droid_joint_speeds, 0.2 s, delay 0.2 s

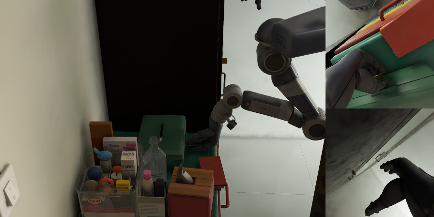R joints -6 111 -61 74 63 -115 70, 458 77 428, 0 0 -100, 100 0 0, 96, tips 15 -12 123, 21 106 124, 4 106 125, -13 107 122, -28 104 102. L joints 62 -29 0 134 -2 -76 -165, 179 451 35, 27 87 -42, 3 43 90, 11, tips 15 -33 124, 21 -60 125, 4 -59 125, -12 -60 122, -27 -62 109. Torso joints 664. Camera -1004 970 984, 81 -28 -52, -35 -94 -4

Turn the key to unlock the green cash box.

[0.00, 0.00, 0.00, 0.00, 0.00, 0.00, 0.00, 0.00, 0.000, 0.000, 0.000, 0.000, 0.000, 0.000, 0.000, 0.000, 0.000, 0.000, 0.000, 0.000, 0.000, 0.000, 0.000, -0.06, 0.04, -0.19, -0.02, -0.34, -0.05, 0.24, 0.99, 0.000, -0.012, 0.000, 0.000, 0.012, 0.000, 0.000, 0.013, 0.000, 0.000, 0.013, 0.000, 0.000, 0.013, 0.000, 0.000]
